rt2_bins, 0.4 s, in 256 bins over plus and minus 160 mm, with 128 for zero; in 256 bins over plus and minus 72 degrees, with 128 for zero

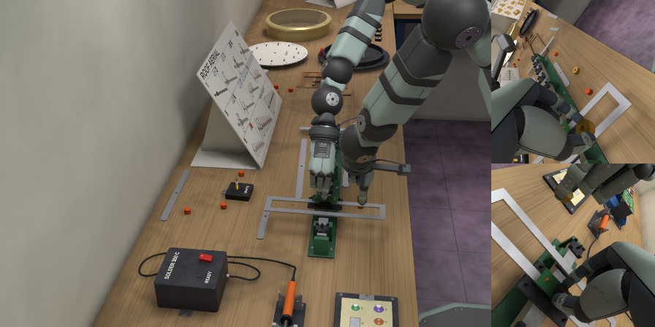R 456 138 879, 3 0 -100, 3 100 0, 3, tips 13 28 104, 13 50 105, 6 38 53, -9 36 47. L 376 202 922, 0 0 -100, 0 100 0, 7, tips 13 -25 105, 13 -52 105, 6 -37 52, -9 -37 47. Base. Camera 396 1286 1638, 17 -84 -51, -98 -17 -5

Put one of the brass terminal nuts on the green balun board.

0 127 128 122 128 128 128 255 128 128 128 128 128 128 128 128 128 128 128 128 128 128 128 128 128 128 255 128 128 128 128 128 128 128 128 128 128 128 128 128 128 128
